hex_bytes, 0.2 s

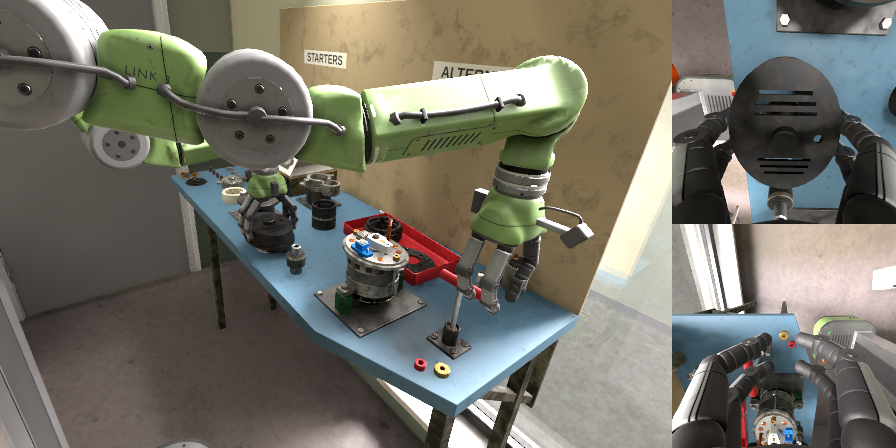R 227 305 436, 0 100 0, -80 0 -59, 25, tips 19 -20 146, 18 20 146, -18 21 146, -18 -20 146. L -156 443 889, 0 100 0, 81 0 58, 104, tips 19 61 148, 18 -59 148, -18 -59 147, -18 61 147. Base. Camera 500, 2 43 90, 100 -4 0

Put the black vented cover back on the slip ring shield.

800800800800800800CDB8008008008008008008008008008008008007378266158008008004AA800800800800800800800800800800800800800800800
